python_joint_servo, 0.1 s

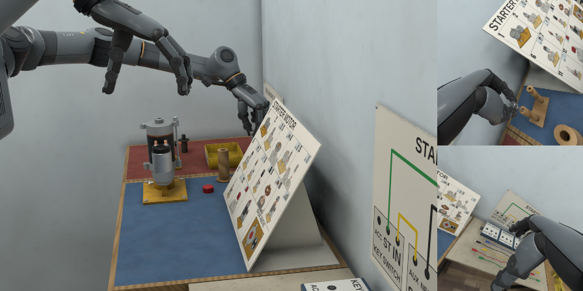R joints 57 79 -17 111 -102 96 -141, 502 -220 1285, 0 0 -100, 100 0 0, 96, tips 17 -13 122, 29 106 123, 6 107 125, -18 107 121. L joints 55 72 -75 43 -37 52 109, 654 493 994, 2 -1 -100, -86 51 -2, 0, tips 14 -36 123, 24 -57 125, 6 -44 69, -13 -40 60. Torso joints 735. Base. Camera 675 -1080 1461, -7 95 -31, 100 6 -5
right.servo_j([0.989, 1.383, -0.290, 1.935, -1.772, 1.678, -2.456])
right.gripper.move(0.096)
right.move_thumb(0.017, -0.013, 0.122)
right.move_index(0.029, 0.106, 0.123)
right.move_middle(0.006, 0.107, 0.125)
right.move_ring(-0.018, 0.107, 0.121)
left.servo_j([0.962, 1.259, -1.316, 0.746, -0.649, 0.903, 1.911])
left.gripper.move(0.000)
left.move_thumb(0.014, -0.036, 0.123)
left.move_index(0.024, -0.057, 0.125)
left.move_middle(0.006, -0.044, 0.069)
left.move_ring(-0.013, -0.040, 0.060)
torso.move(0.735)
base.move(0.000, 0.000, 0.000)

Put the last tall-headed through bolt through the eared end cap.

right.servo_j([0.985, 1.386, -0.286, 1.937, -1.770, 1.677, -2.456])
left.servo_j([0.999, 1.301, -1.321, 0.783, -0.673, 0.925, 1.952])
left.move_thumb(0.020, -0.054, 0.117)
left.move_index(0.022, -0.039, 0.117)
left.move_middle(0.006, -0.044, 0.066)
left.move_ring(-0.013, -0.041, 0.058)
